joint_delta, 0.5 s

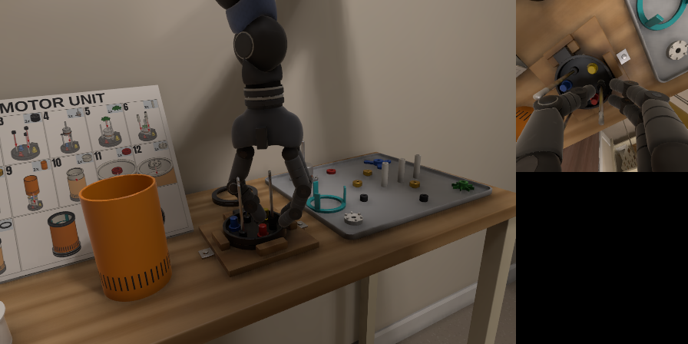R joints 88 24 -120 122 -64 -18 -29, 519 -66 59, -1 -1 -100, -83 -55 1, 22, tips 0 -23 176, 15 22 178, -15 22 178. Torso joints 900. Base. Camera 163 308 307, 68 -66 -32, -71 -70 -7

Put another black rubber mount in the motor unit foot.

R585511534563466576554499i500500500m500499500 T491 B500500500
